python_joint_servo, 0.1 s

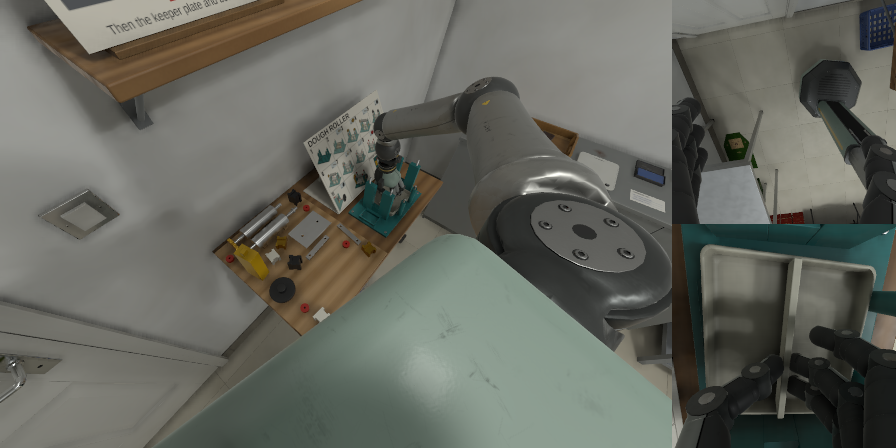R joints 81 55 -123 64 -58 4 -99, 495 -564 45, -8 -15 -99, -92 -38 13, 1, tips 0 -9 144, 23 29 147, 0 10 147, -23 7 147. L joints 21 147 -8 115 -83 57 -166, 294 469 577, 0 -2 -100, 0 -100 2, 126, tips 0 76 145, 23 -74 147, 0 -74 147, -23 -74 147. Torso joints 932. Base. Head -36 56. Camera 111 -42 767, 45 -33 -83, -59 -81 0
right.servo_j([1.422, 0.957, -2.148, 1.121, -1.004, 0.078, -1.724])
right.gripper.move(0.001)
right.move_thumb(0.000, -0.009, 0.144)
right.move_index(0.023, 0.029, 0.147)
right.move_middle(0.000, 0.010, 0.147)
right.move_ring(-0.023, 0.007, 0.147)
left.servo_j([0.373, 2.560, -0.134, 2.010, -1.447, 0.993, -2.902])
left.gripper.move(0.126)
left.move_thumb(0.000, 0.076, 0.145)
left.move_index(0.023, -0.074, 0.147)
left.move_middle(0.000, -0.074, 0.147)
left.move_ring(-0.023, -0.074, 0.147)
torso.move(0.932)
base.move(0.000, 0.000, 0.000)
head.move(-0.626, 0.982)

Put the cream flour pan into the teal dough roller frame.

right.servo_j([1.420, 0.955, -2.148, 1.119, -1.002, 0.079, -1.725])
right.gripper.move(0.000)
right.move_thumb(0.000, -0.004, 0.142)
right.move_middle(0.000, 0.003, 0.144)
right.move_ring(-0.023, 0.004, 0.146)
left.servo_j([0.371, 2.560, -0.133, 2.009, -1.446, 0.994, -2.901])
head.move(-0.623, 0.981)
